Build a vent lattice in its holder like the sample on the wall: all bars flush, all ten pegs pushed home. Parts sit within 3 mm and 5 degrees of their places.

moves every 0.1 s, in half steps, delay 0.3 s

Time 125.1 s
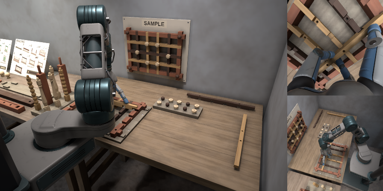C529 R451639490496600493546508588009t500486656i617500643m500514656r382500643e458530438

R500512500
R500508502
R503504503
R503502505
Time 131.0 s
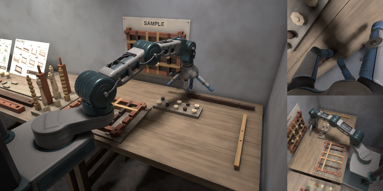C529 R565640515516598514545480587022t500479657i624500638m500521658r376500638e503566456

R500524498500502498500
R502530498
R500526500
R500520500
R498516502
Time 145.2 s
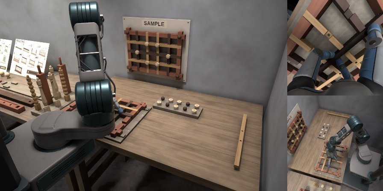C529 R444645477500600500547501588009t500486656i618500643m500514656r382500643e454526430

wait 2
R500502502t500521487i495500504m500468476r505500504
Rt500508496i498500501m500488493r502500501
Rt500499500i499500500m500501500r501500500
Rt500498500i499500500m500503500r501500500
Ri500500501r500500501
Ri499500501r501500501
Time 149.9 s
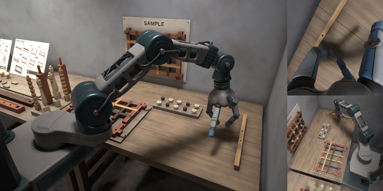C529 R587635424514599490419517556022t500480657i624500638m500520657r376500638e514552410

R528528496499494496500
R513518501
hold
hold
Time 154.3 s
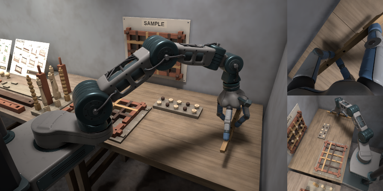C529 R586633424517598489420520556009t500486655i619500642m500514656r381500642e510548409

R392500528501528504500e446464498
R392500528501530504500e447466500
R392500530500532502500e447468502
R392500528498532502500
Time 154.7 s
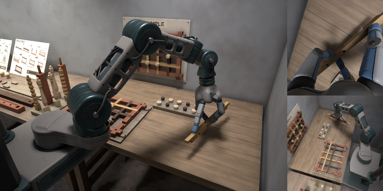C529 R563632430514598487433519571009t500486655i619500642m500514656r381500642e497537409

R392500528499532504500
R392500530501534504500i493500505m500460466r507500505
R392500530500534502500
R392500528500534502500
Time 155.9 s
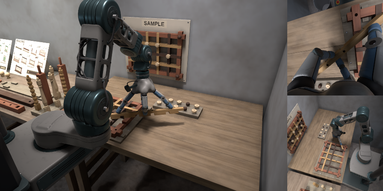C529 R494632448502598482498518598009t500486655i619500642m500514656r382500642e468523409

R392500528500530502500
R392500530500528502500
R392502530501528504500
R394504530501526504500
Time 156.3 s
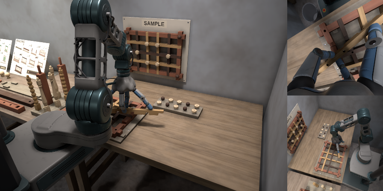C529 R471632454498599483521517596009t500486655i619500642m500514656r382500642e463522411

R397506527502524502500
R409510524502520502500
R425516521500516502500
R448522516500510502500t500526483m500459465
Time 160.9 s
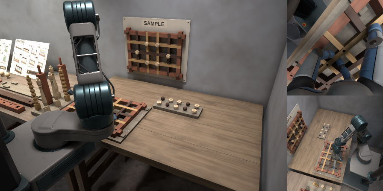C529 R437645464497600495547506588013t500484656i619500642m500515657r381500641e452525423

Ri499500502
hold
Ri499500501m500500499
Rr502500502
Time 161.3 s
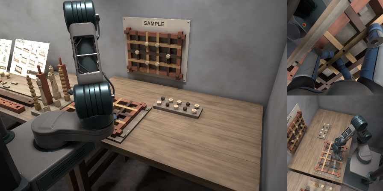C529 R437645464497600495547506588015t500483656i619500642m500516657r381500641e452525423

R500500500i501500499
R500492500t500500499i500500501
R502482502t500494500i501500500m500506501r501500502
R504468501t500491500i502500498m500507501r498500499
R513458505500498500500t500493501i504500497m500507501r495500496
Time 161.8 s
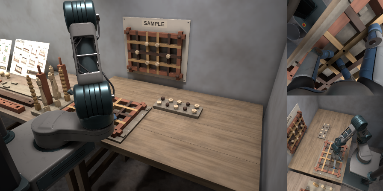C529 R437645464497600495547506588015t500483656i619500642m500517656r381500642e452525422

R540458514500492498500t500497501m500505501
R568468522500484498500i503500497r497500497
R588480528500478500500t500500501r498500498
R597488530502476500500
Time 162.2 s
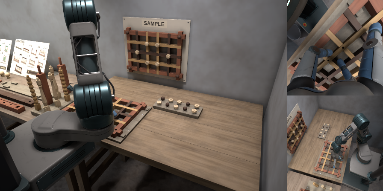C529 R439638465497600496545505589029t500475656i621500641m500523657r379500641e455522417

R601494531502472498500r499500499
R601498531502470498500
R599500531502470498500
R599500531503470497500
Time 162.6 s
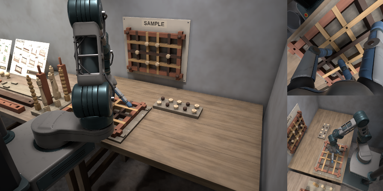C529 R458633471498600496530505595031t500475657i624500639m500525657r377500639e461523418

R599500531504470499500
R601500531504470499500e540526522
R601502531502470498500
R599502531502470498500
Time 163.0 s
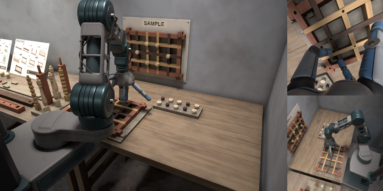C529 R480633477499600497508503600031t500475657i624500639m500525657r376500639e468526423

R595504532503472497500
R590506529504476499500
R579508525504482499500
R564514523502486498500
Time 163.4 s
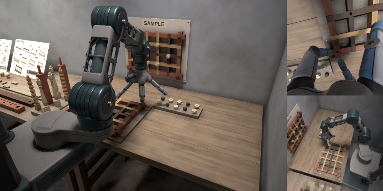C529 R502633484499600498485502599031t500475657i624500639m500525657r376500638e478532429

R542520515502490498500
R525524509
R511516504
hold
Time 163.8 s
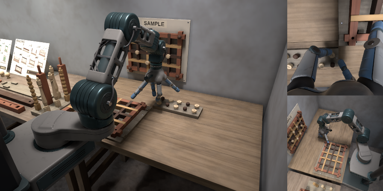C529 R517636489499600499472501596031t500475657i624500638m500525657r376500638e485538435

hold
hold
R498514500
R498526500
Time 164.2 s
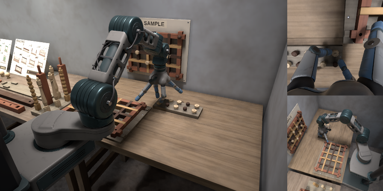C529 R520639489500600500471500596031t500475657i624500638m500525657r376500638e486539436

R500528498
R500520500
hold
hold
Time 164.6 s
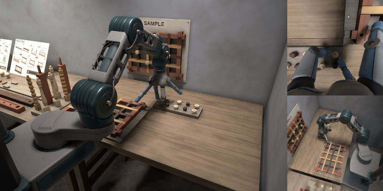C529 R519642489500600500471500596031t500475657i624500638m500525657r376500638e487540437

R500500500
Rt500505500m500495500
hold
Rt500505500m500495500
Rt500501500m500499500
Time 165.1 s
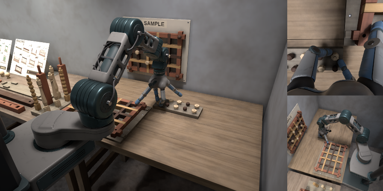C529 R519644489500600500472500596031t500475657i624500638m500525657r376500638e487541437

Rt500510495i499500501m500485492r501500501
Rt500518489i495500504m500472483r505500504
Rt500521487i493500506m500468479r507500506
Rt500521488i493500506m500468479r507500506
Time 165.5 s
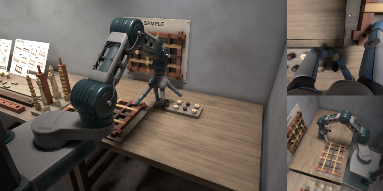C529 R520644489500600500472500596022t500480657i624500639m500521657r376500639e487541437

Rt500522487i493500505m500464475r507500505
Rt500517491i493500505m500471482r507500505
Rt500512494i493500505m500478488r507500505
R500490500t500511495i493500505m500480489r507500505
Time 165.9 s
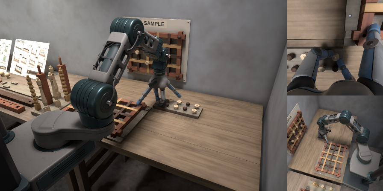C529 R520644489500600500472500596018t500482655i616500645m500519656r384500645e487541437

R500470500t500514493i493500505m500476486r507500505
R486454493t500513494i493500505m500477487r507500504
R466448483t500510496i494500503m500482491
R441456472i497500501r502500501e461464455
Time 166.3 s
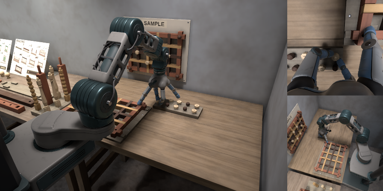C529 R519641489500600500472500596019t500481656i609500650m500519656r392500651e486540437

R422472464i501500499r503500502e456466450
R413484458t500513493i497500501m500479488r504500502
R411492458t500515492i495500503m500476486r503500501
R409498459t500517490i495500503m500474484r501500500
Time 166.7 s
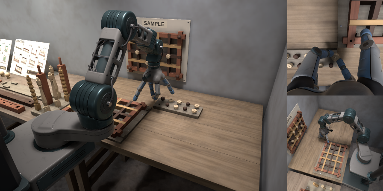C529 R508632484501600500472500596020t500481657i604500653m500519656r396500653e479532428

R408500457t500519489i496500502m500470481r501500500
R411500458t500521488m500467478r503500501
R415502459498498502500t500522487i499500500m500464475
R425504466i499500500
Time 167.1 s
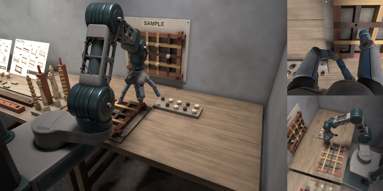C529 R489631475501600500472500596019t500482656i600500655m500519656r400500654e469525419

R436506469i499500500
R450510476
R464514485
R480514492t500520489i499500500m500467478
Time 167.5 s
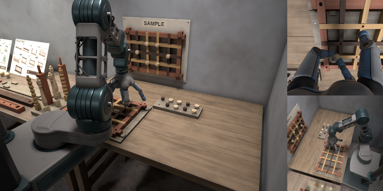C529 R472632467500600500471500596018t500482656i598500656m500519656r403500656e463522412

Rt500515492i497500501m500474484r503500501
Rt500509496i496500502m500482491r504500502
R500500500i499500501m500483491r502500501
Rt500509496r499500500
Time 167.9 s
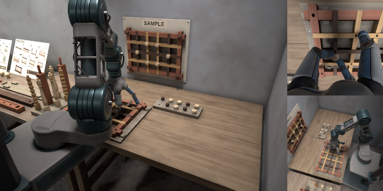C529 R467635465500600500471500596019t500482656i596500656m500519656r403500656e462522412

R500502500i502500499
R500506500
R500508500
R500508500
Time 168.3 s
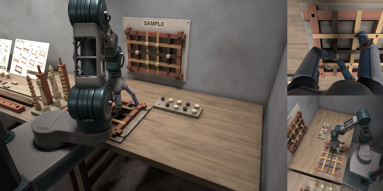C529 R467635465500600500471500596019t500481656i595500657m500519656r404500657e462522412

R502508500
R502508500
R500510500
R500510500
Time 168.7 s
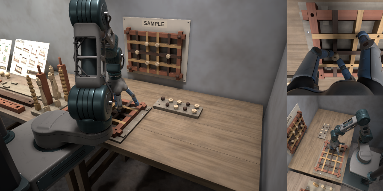C529 R467637465500600500471500596019t500481656i596500656m500519656r403500656e462522413

R500510500
R502510500
R500512500
R500512500
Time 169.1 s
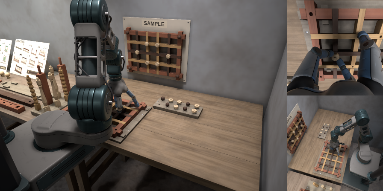C529 R467639465500600500471500596019t500481656i596500656m500519656r403500656e462523414

R500510500
R500508500
R500506500
R500504500t500511495i501500500m500482490r499500500
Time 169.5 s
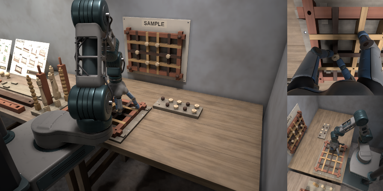C529 R467641465500600500471500596020t500481656i596500656m500519656r403500656e462523416

Rt500513494m500478488
Rt500516492m500475485
Rt500518490m500471482
Rt500522487m500467477
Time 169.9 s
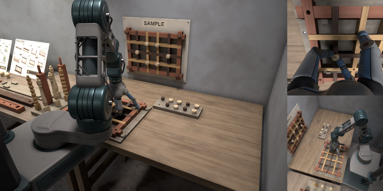C529 R467642465500600500471500596019t500481656i598500656m500519656r402500656e462524416

Rt500523487m500466476r500500499
R500502500t500512494m500481490r500500499
Rt500499500m500501500r500500501
Rt500497500m500502500r502500501
Rt500496500m500504500r501500501
Rr501500500
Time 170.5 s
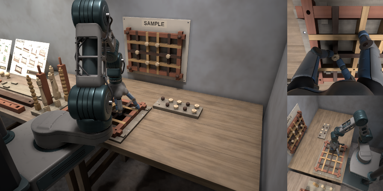C529 R467642465500600500471500596019t500481656i598500656m500519656r402500655e462524416

hold
hold
hold
R500492500
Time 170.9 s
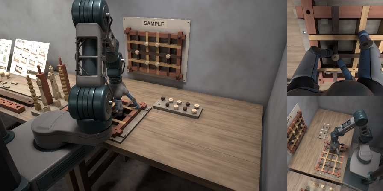C529 R467642465500600500471500596027t500477656i598500656m500523656r401500656e462524417

R502482500t500501500
R509472504t500500501i505500498r496500498
R518466508t500499501i515500491m500501501r485500491
R544470521t500498501i518500489m500502501
R569480532i518500488r486500491e523512511
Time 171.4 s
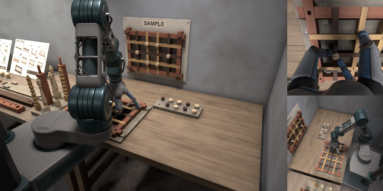C529 R468639465500600500471500596027t500477656i598500656m500523656r402500656e462523414

R586490538i513500490r486500490e532522524
R593496539i509500493r489500491
R595498540i505500495r492500493
R594502543i503500497r496500496
